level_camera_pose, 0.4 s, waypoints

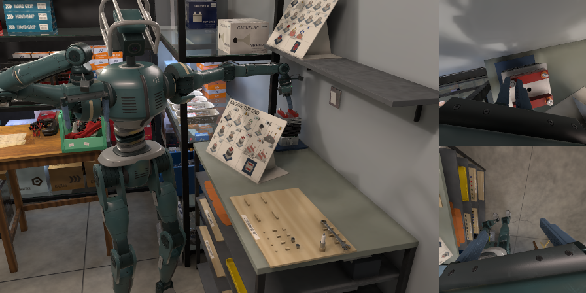R -410 424 1177, 0 100 0, -82 0 -58, 110. L 388 638 2039, 28 96 -7, -18 -2 -98, 12. Base. Camera 842, 0 40 92, 100 -1 0
R397606544500600500418500442110 L597660760528596493482498402012 B500500500

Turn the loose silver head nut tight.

L597659760525596485449499414009
